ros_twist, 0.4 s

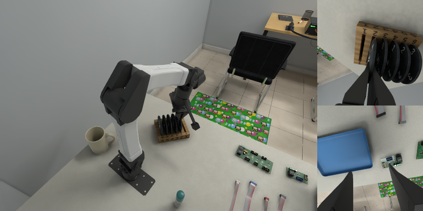R 398 -297 114, -3 0 -100, -6 100 0, 75. L 344 258 90, 18 21 -96, -75 67 1, 4. Camera -95 49 648, 57 42 -70, 60 -80 0

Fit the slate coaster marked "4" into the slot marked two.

right_twist: {linear: {x: 0.000, y: 0.000, z: 0.000}, angular: {x: 0.00, y: 0.00, z: 0.00}}
right_gripper: {position: 0.075}
left_twist: {linear: {x: 0.000, y: 0.000, z: -0.027}, angular: {x: 0.00, y: 0.00, z: 0.00}}
left_gripper: {position: 0.000}
